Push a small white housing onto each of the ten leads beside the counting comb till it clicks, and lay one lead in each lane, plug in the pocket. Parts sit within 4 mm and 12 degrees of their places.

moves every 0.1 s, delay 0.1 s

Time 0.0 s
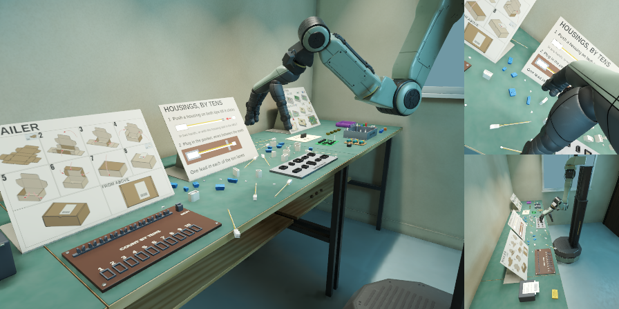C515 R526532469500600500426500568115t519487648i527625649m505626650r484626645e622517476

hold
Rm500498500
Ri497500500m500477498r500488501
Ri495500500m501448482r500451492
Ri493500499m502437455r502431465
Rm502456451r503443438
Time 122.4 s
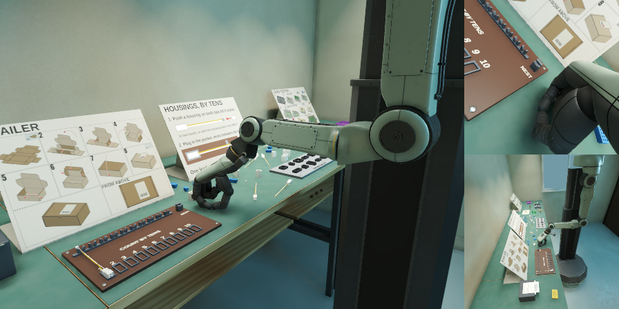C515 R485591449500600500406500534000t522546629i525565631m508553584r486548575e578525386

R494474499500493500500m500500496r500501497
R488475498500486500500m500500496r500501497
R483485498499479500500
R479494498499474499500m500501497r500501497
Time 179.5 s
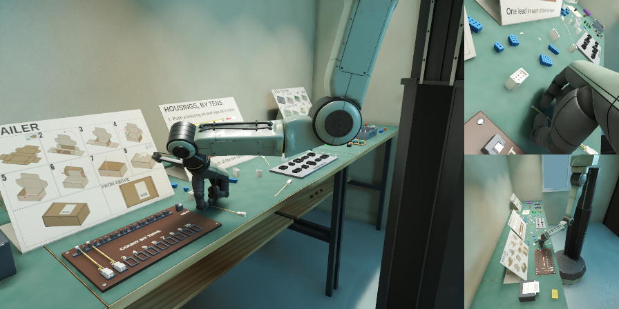C515 R482592454501600501548498588003t522540629i525573630m508553584r487548576e555523416

hold
Rm500500502r500500501
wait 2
R500499500
R500496500
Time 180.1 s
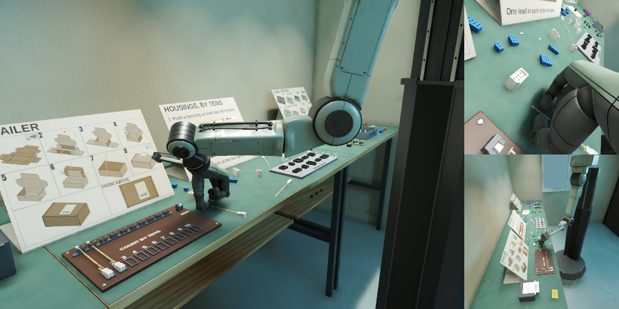C515 R482592454501600501548498588004t522539628i524573630m508553589r487548579e555523416

R500491500
R500481500
R499475500500497500500
R498477501500487500500
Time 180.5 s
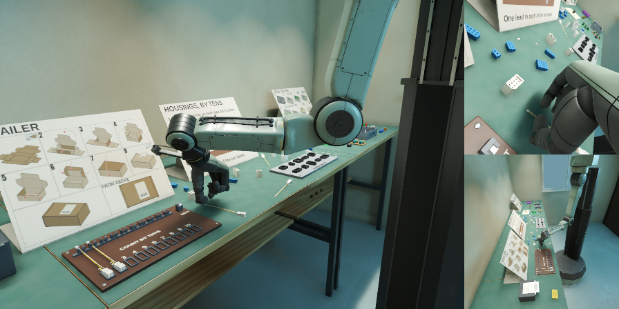C515 R482585454501600501548498588004t522539628i524573630m508553589r487548579e556523416

R498483501500477500500
R498491502500472500500
R497497502500470501500
R497500502500470501500
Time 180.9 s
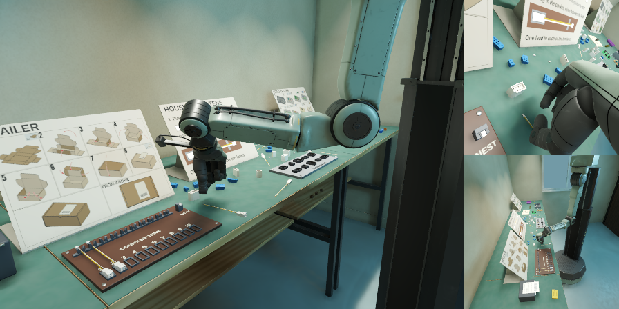C515 R481579454501600501514499599004t522539628i524573630m508553589r487548579e565525415

R497500502501470501500
R497500502501470501500
R497500502500469501500
R497500502500469501500
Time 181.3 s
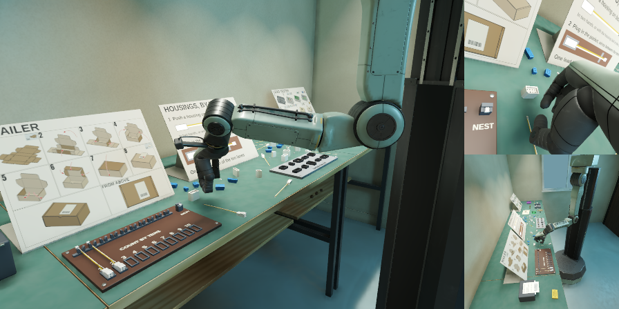C515 R480579455500600502468499595004t522539628i524573630m508553589r487548579e577525414

R497500502500470501500
R497500502500473501500
R497500502500474501500
R498501502500475501500
